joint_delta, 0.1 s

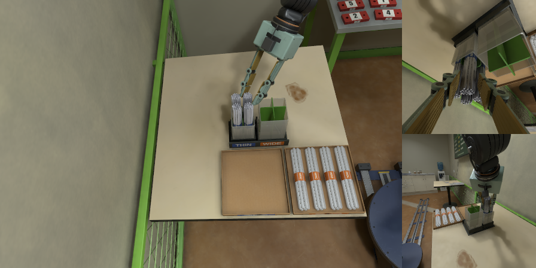R joints 36 46 103 62 43 -133, 805 -312 216, 43 43 -79, -71 70 0, 43. Torso joints 167. Camera 856 324 1070, 13 -49 -86, -99 -2 -13

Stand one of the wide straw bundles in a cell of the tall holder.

R500494500495502506500
